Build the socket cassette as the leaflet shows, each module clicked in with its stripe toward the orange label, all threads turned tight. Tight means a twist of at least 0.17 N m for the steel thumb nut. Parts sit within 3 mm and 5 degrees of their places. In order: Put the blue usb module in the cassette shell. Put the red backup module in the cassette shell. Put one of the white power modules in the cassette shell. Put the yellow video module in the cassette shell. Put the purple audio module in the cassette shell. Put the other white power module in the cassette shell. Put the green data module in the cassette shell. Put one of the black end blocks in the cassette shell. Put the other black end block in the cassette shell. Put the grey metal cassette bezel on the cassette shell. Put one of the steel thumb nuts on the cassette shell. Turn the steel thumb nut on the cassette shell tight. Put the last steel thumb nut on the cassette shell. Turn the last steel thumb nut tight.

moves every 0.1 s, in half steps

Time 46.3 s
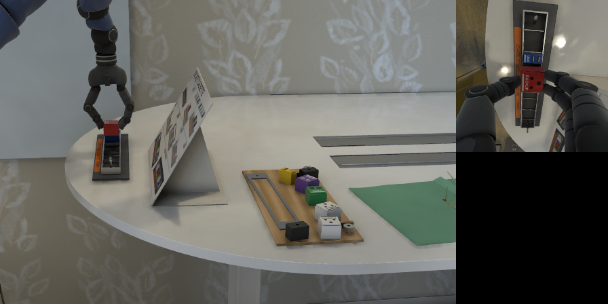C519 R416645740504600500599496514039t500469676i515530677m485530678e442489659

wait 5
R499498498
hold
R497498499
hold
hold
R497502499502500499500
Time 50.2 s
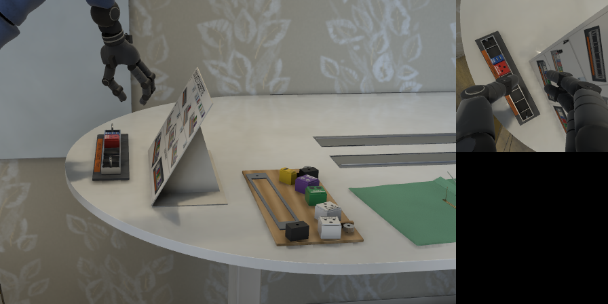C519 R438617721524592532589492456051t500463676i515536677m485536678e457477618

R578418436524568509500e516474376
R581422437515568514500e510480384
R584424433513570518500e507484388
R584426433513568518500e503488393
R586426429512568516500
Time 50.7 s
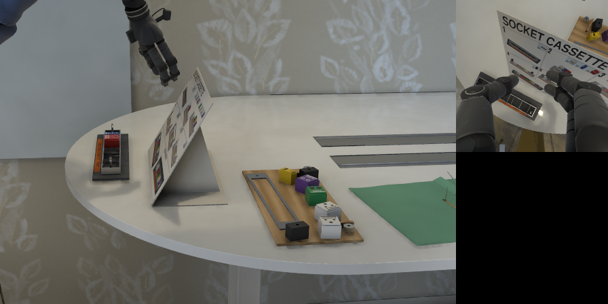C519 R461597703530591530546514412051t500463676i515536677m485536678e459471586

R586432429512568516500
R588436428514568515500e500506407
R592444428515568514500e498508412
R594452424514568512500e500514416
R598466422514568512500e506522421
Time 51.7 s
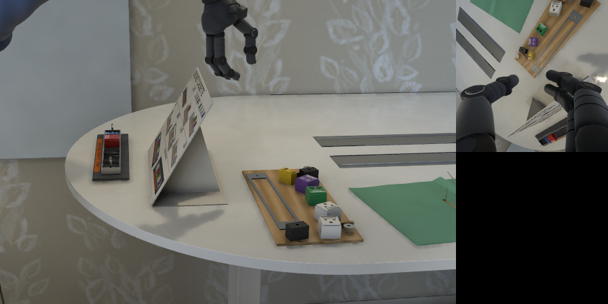C519 R513584659537591518429540442051t500463676i515536677m485536678e461482541

R591554426521568508500e527564448
R586562429523566507500e528566450
R582570432524566504500e528570453
R584576433525566503500e527574456
R580584435526566505500e526578458
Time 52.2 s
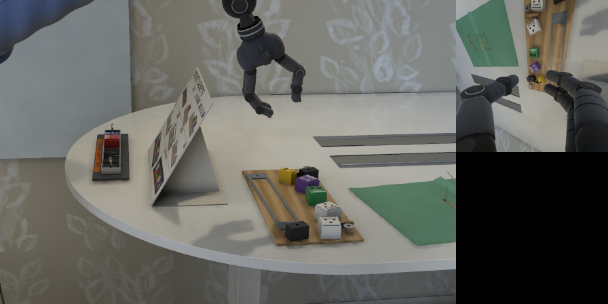C519 R536603639541590515409541503051t500463676i515536677m485536678e468499528

R577584437526566505500e524576462
R574588441525566511500e527574475
R574592444521566520500e531570493
R571596448516568535500e541566525
R565596454509566546500e546560554
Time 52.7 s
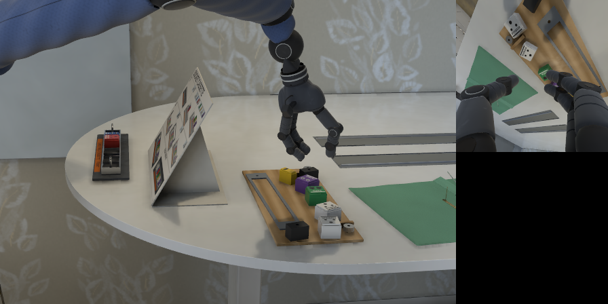C519 R556628623528596509424516563051t500463676i515536677m485536678e475517525

R553588464502558550500e551554577
R540580473498548548500e551552593
R523562484496534535500e540546578
R509544492495520519500
R500522496498508508500
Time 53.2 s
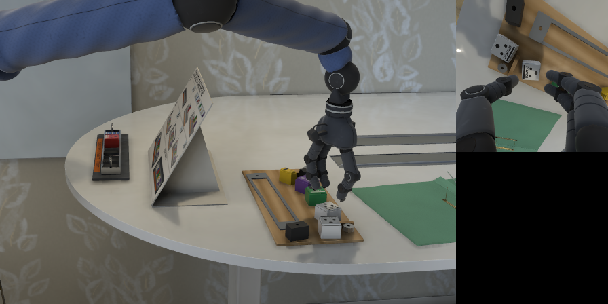C519 R564646617498600504448496585051t500463676i515536677m485536678e486528542

R496510498
hold
R498498504499500498500
hold
hold
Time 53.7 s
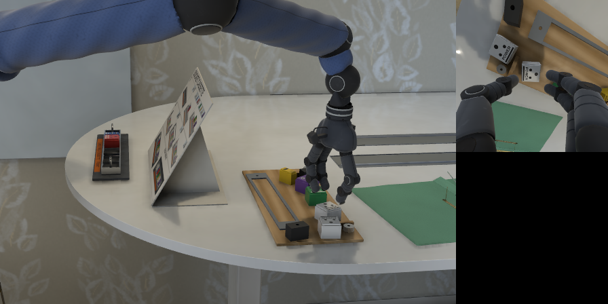C519 R564647617498600504448496585051t500463676i515536677m485536678e487529544

hold
hold
hold
hold
hold
R495494503
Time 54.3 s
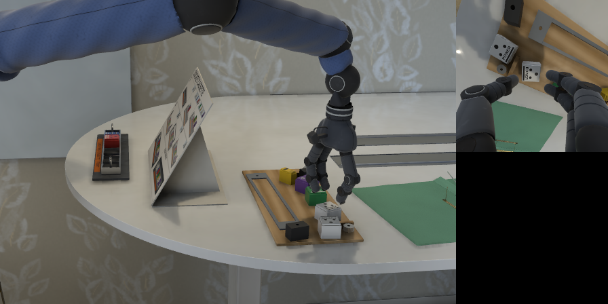C519 R564647617498600504448496585051t500463676i515536677m485536678e487529544

hold
hold
hold
R496500500
R496506500
R496518500
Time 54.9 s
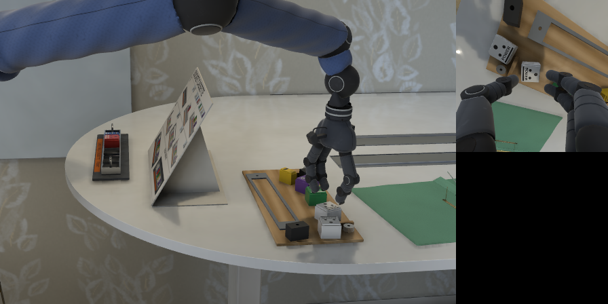C519 R563648617498600503448496585051t500463676i515536677m485536678e487530543

R496530500
R497536499500502500500
R497536499
R497524502
R497510502
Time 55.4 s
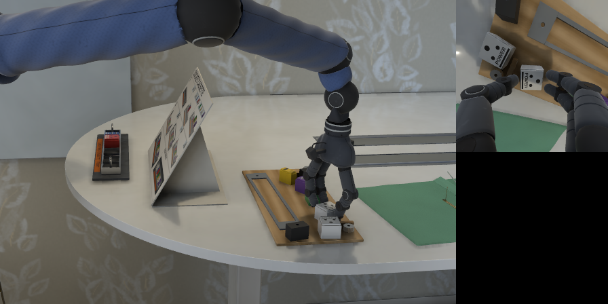C519 R563657617497600503449496586051t500463676i515536677m485536678e488535544

hold
hold
hold
hold
Rt500503500i500497500m500496500
Rt500504500i500496500
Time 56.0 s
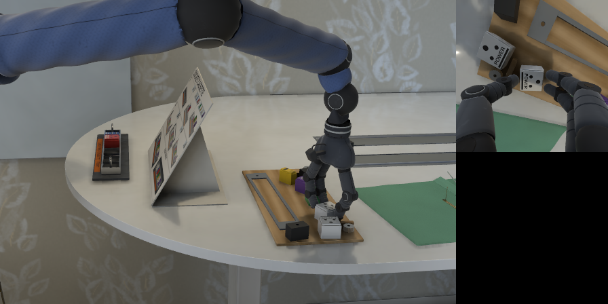C519 R563657617498600504449496586048t500464676i515535677m485535678e488535544

Rm500496500
Rt500504501i500496501m500496501
Rt500504501i500496501m500496501
Rt500499500i500496500m500500501
Rt500505498m500496498
Rt500516495i500489497m500488496
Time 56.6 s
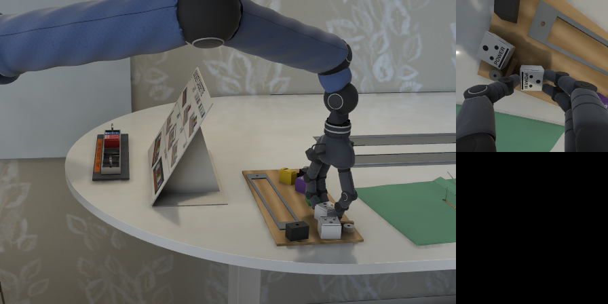C519 R563657617498600504449496586042t500467676i515531678m485531678e488535544

Rt500526491i500482495m500481494
Rt500527490i500480494m500480494
Rt500527490i500479493m500478493
R496492500
R496482500
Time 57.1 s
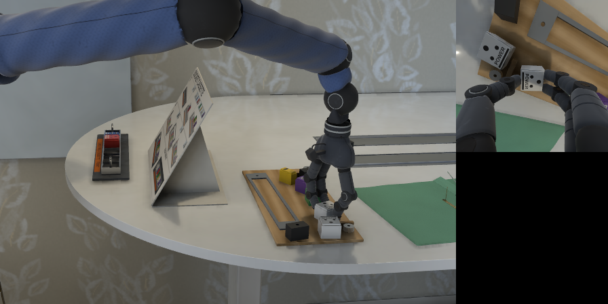C519 R563657617498600504449496586039t500469676i515530678m485530678e488535544

R497460502e497482507
R493436504501498497500e492468502
R480408517501492490500e485458486
R461394528501484483500e476450468
R441390545503470470500e465442449
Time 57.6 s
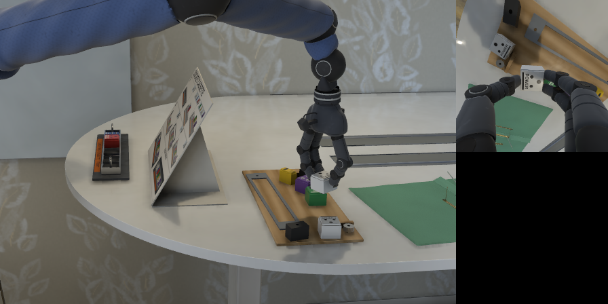C519 R559636621507600505441500581039t500469676i515530678m485530678e483524538

R427396558505456457500e457446437
R417400564501442451500
R416406567494434452500e470474450
R418410573489430462500e483484475
R420416572482430474500
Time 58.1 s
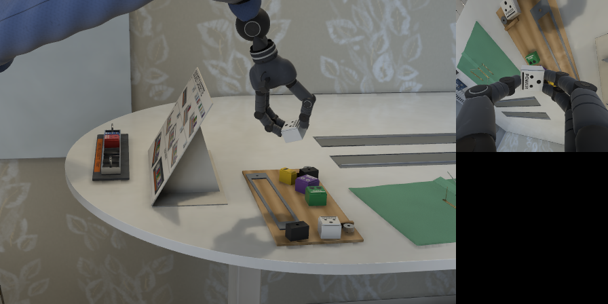C519 R539611640540590515413532536039t500469676i515530678m485530678e474512526

R418416577478430483500
R414418578475432489500
R411422577474432492500e486438550
R409424581474432492500e482434555
R409430581474432492500e483438557
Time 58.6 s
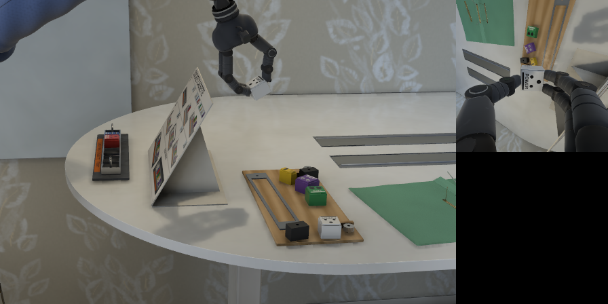C519 R517591660539590519415543470039t500469676i515530678m485530678e470496537

R408434584476430491500e482442560
R406440587478430490500e482446562
R403452587478432490500e481452565
R398464590479432489500e483458569
R399476592481430488500e485464572
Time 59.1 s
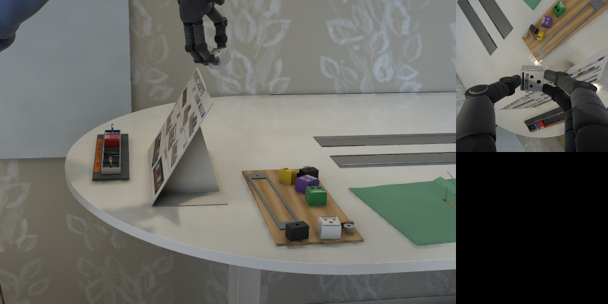C519 R492579684534591523456538418039t500469676i515530678m485530678e464480556

R397490593483430487500e489470574
R397506593483430487500e492478580
R399524592485430486500e495488585
R402536589485430483500e499496587
R403546587487430482500e500502589
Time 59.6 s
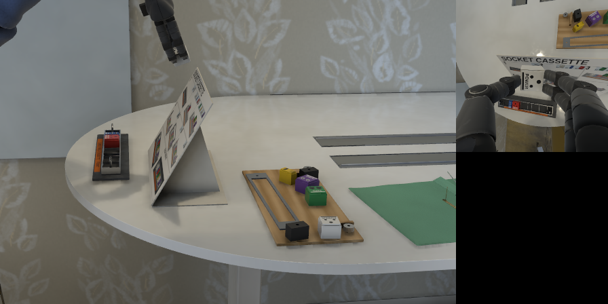C519 R466584709531591529521524405039t500469676i515530678m485530678e460472580

R403554584487430482500e499506592
R407560582487430482500e500512596
R409564581489432481500e499518599
R410570580489432481500e496524603
R414574578487430482500e493528605
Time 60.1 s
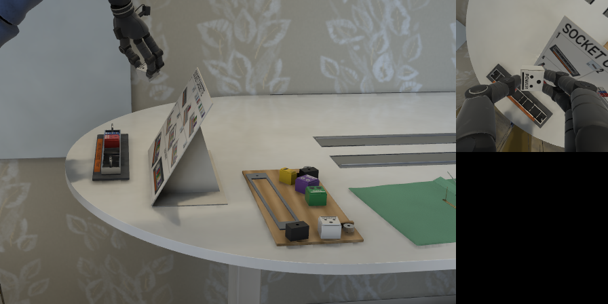C519 R442601731526590535577503436039t500469676i515530678m485530678e457474609

R418576577480430486500e487532613
R418578577472430492500e477536624
R423580574464434498500e469540631
R430578570458438504500e469556635
R438580563459446509500e479582632
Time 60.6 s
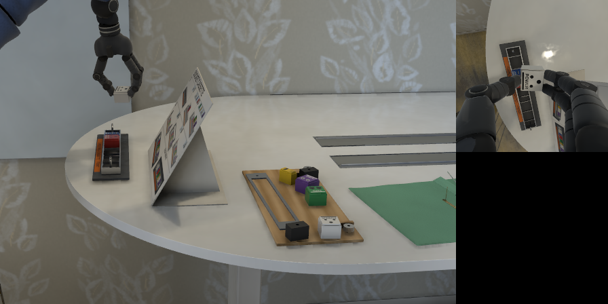C519 R422623750511598516599490494039t500469676i515530678m485530678e450483643

R443584556463458508500e470586628
R457578540474472507500e466568602
R467570527486486504500e476554573
R483552510497496502500
R494538501
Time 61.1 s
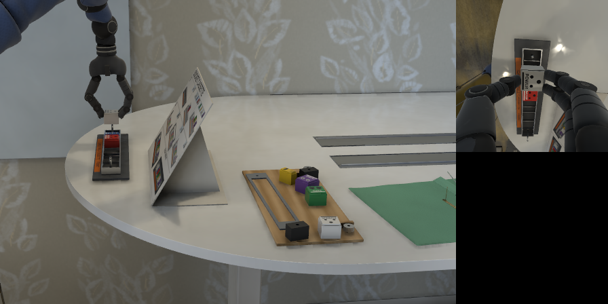C519 R414643758504600501599496513039t500469676i515530678m485530678e444501667

R501520497502500499500
hold
R497500499
R497500499
hold
